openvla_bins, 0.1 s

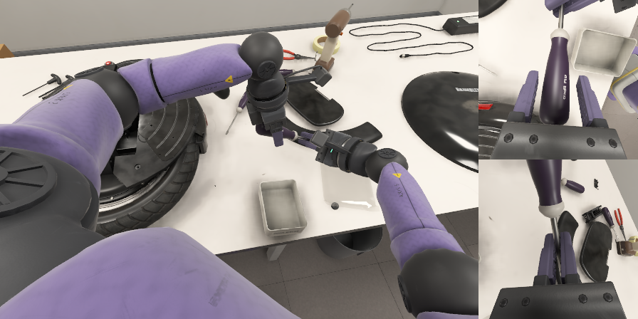R 152 -47 551, -58 -34 74, 28 -94 -20, 5. L 73 -59 494, 24 49 84, 17 83 -54, 44. Camera 570, 0 -54 -84

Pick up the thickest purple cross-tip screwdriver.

128 128 128 128 128 128 0 127 128 128 130 140 120 163
